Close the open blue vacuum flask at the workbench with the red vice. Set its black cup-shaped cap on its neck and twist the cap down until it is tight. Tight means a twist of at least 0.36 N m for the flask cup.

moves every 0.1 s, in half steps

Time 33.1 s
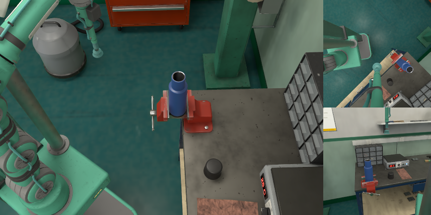C558 R445684417500600500559500580040e392645345

R500498498
R508504494500496500500
R524510486500490500500
R542520478500484500500
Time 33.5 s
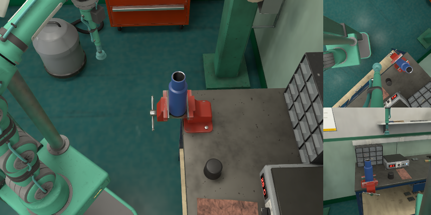C558 R448686415500600500555500583040e392645345

R560530471500478500500
R572540465500474500500
R578548463500470500500
R580554463500468498500
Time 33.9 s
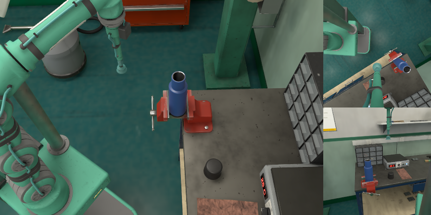C558 R465696408499600500536500593040e395645346

R580558461500468498500
R578558461500468498500
R578560463500468498500
R576564465500468498500
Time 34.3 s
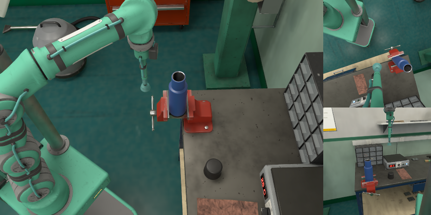C558 R480708401499600500515500599040e401646348

R574566465500468498500
R572566465500468498500
R570568467500468498500
R570570467500468498500
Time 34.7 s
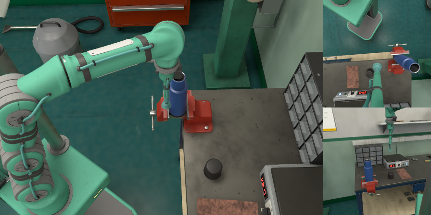C558 R497723394499600500490500600040e411648351

R568572467500468498500
R566572469500468496500
R564572469500468496500
R564574469500468498500
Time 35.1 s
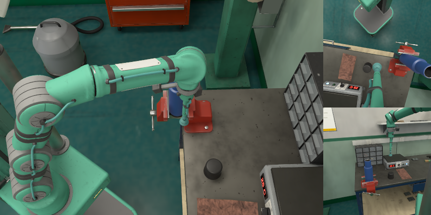C558 R513742386499600500463500593040e423653352

R564576469500468498500
R562578471500468498500
R560578471500468498500
R558582471500468498500
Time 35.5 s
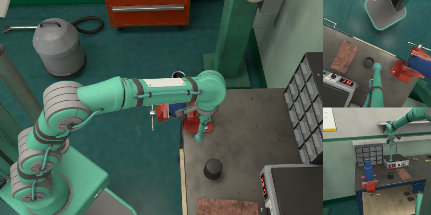C558 R528760380499600500441499581040e437660354

R556580471500468498500
R554582473500468498500
R554584475500468498500
R548580478500470498500
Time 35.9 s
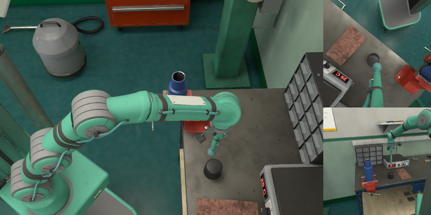C558 R540779374498600500423499564040e451670354

R540570480500472496500
R530556484500478496500
R518542490500486498500
R508524496500492498500
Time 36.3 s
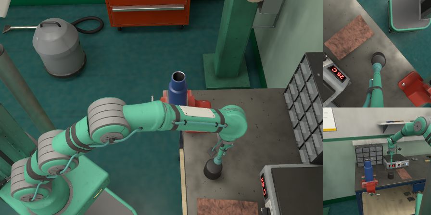C558 R546791372499600500414499552040e459678354

R502506498
hold
hold
hold
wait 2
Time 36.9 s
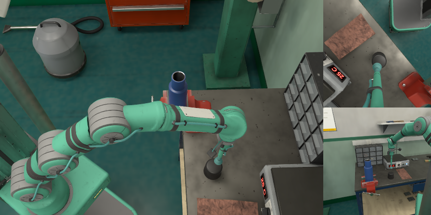C558 R546792371500600500414500551040e459678354

R498494498
hold
hold
hold
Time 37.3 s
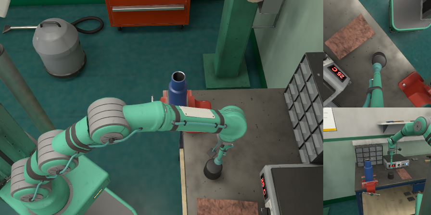C558 R546791371500600500414500551040e459678354

R494510502502490500500
R490526502502480500500
R490538502500474498500
R492544502500470498460
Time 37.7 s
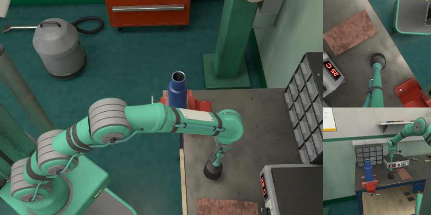C558 R545798372500600500407500537040e459679354

R492542502500472500500
R496534500500476500500
R496522500500482500500
R498514500500488500500
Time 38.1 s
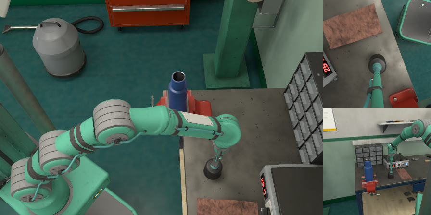C558 R544805372500600500402500521000e462682355

R498508500500492500500
R498504500
hold
R500498498
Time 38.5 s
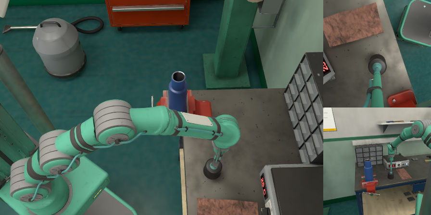C558 R544806372500600500402500519000e462683355

R500484498
R500470498
R500456498
R502450500
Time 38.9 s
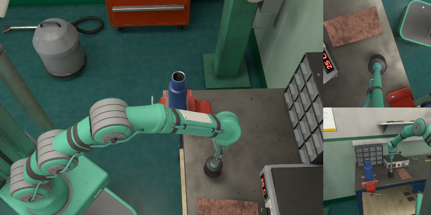C558 R544799372500600500402500519000e460680354

R502464500
hold
hold
R500498498
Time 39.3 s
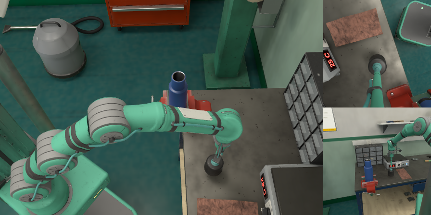C558 R544796372500600500402500519000e459679354

R500498498
R502500498
hold
R502500498
hold
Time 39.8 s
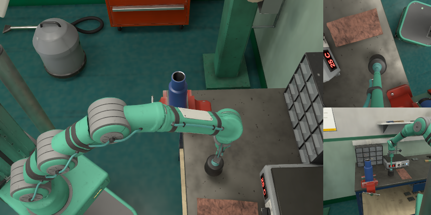C558 R544796372500600500402500519000e459679354

hold
R494480504500492498500
R488458510502482498500
R480434518502474498500
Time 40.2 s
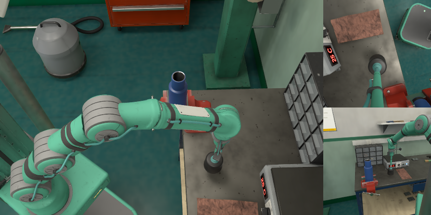C558 R542790374501600501400501510000e457676354

R470422524500468498500
R464414530500464496500
R460418534500464496500
R458420534500466498500
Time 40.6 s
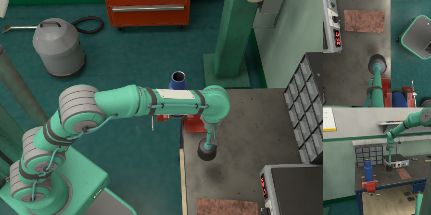C558 R534772381505600501402505483000e445666355

R458422536502464498500
R456426538502464496500
R454428540500464496500
R452428540500464496500
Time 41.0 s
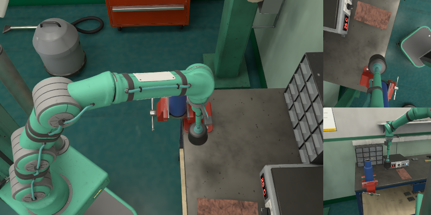C558 R524756390508600503411509456000e432658355

R452430544500464498500
R452432544500466498500
R452434546500466496500
R452434548502464496500
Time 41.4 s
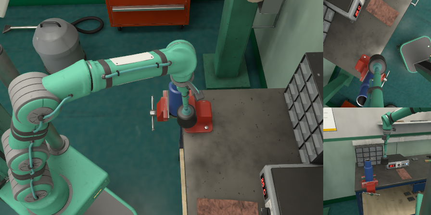C558 R514743399510599505424511437000e421652355

R450436550502464496500
R451438552502464496500
R453440552500466496500
R460448550500468496500
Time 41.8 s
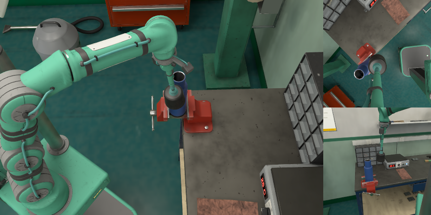C558 R503729411513599508444514418000e412649354

R466458546502472498500
R476468536502480498500
R486478526502486498500
R494488514
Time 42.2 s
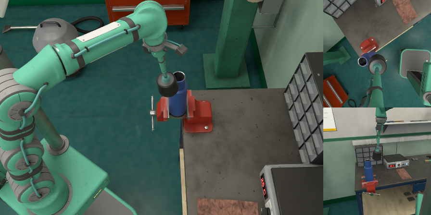C558 R497721420514598511460516410000e409649355

hold
hold
hold
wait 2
R504502500
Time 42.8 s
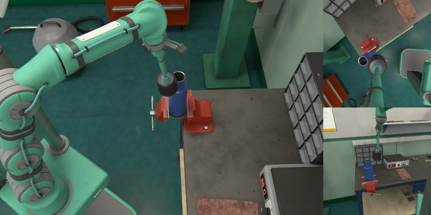C558 R497721420513598511459516410000e409649355

hold
hold
hold
R508500514
R516502530
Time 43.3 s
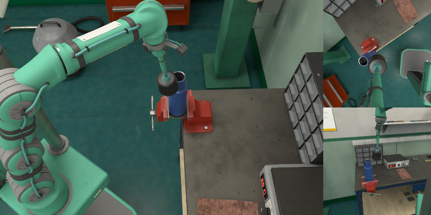C558 R497721421513598511459516410000e410649356

R522506542500500498500
R524508548502498496500
R522510548
R522514542504500498500
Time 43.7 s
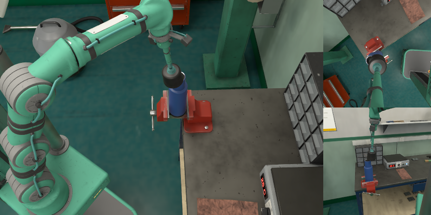C558 R502722430515598511460516410000e416652362

R520516530
R514514520502500498500
R510512512
R508512506
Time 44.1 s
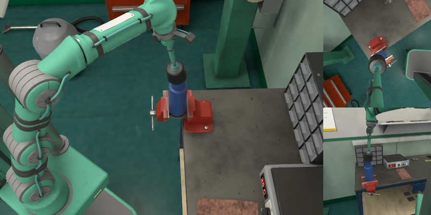C558 R505726436516598513460518410000e419654365

R508510504
R508508504
R508508504
R508508504498500502500
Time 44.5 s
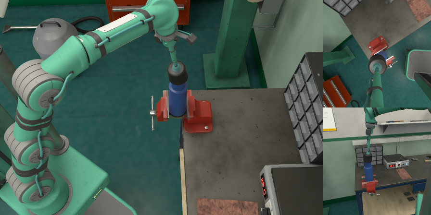C558 R507728437516598513460518410000e420655366

R508510504494500506500
R508514504492500510500
R506510504
hold
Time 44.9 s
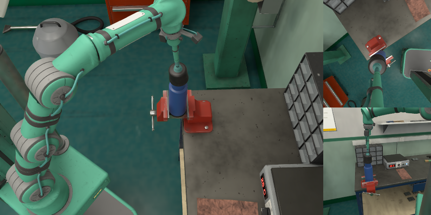C558 R508731438511599508460512409000e426658370

R502498498500500500500
hold
R502500500
hold
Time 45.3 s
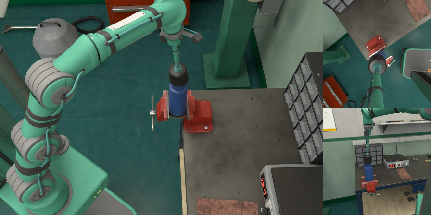C558 R508731438511599508460512409000e426658371

hold
hold
R500498500
hold
hold
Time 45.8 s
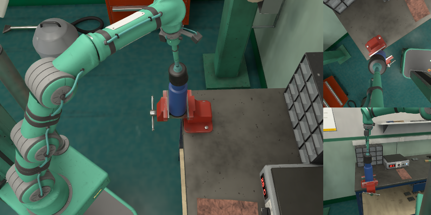C558 R508731438511599508460512409000e426658371

hold
R506508500494500506500
R508520504490500512500
R508530506490500512500
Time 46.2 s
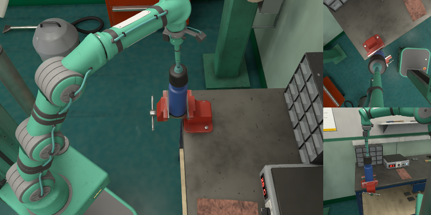C558 R509734439505600504459505409000e430662374

R504530502492500510500
R504528500496500506500
R504528500498500504500
R502522500
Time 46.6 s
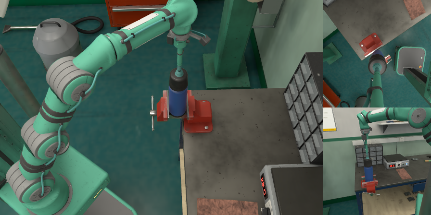C558 R509740439500600500459500409000e435666378

R500518500500504502500
R500520500500524502500
R502526500500546502500
R502530500498564502500
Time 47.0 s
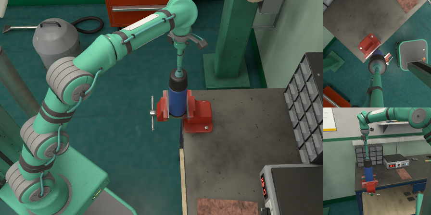C558 R509740439500600501443501418000e435666378

R502532498498574502500
R502534498500578502500
R502536498500580502500
R502538500498582502500
